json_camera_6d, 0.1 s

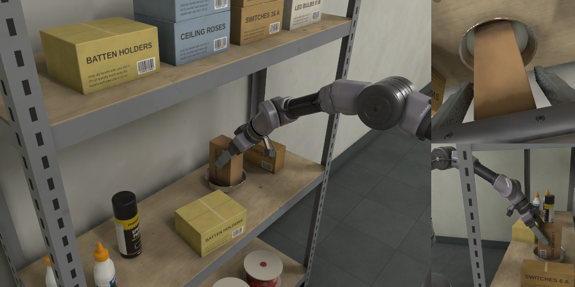R 46 46 1260, -44 49 75, -68 37 -64, 93. Camera 785, 1 -87 -50
{"arm": {"position": [0.046, 0.046, 1.260], "rotation": [0.590, 0.788, -0.173, -0.677, 0.366, -0.639], "gripper": 0.093}}

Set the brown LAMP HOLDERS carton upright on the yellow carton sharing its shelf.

{"arm": {"position": [0.030, 0.038, 1.273], "rotation": [0.581, 0.798, -0.161, -0.677, 0.363, -0.641], "gripper": 0.082}}
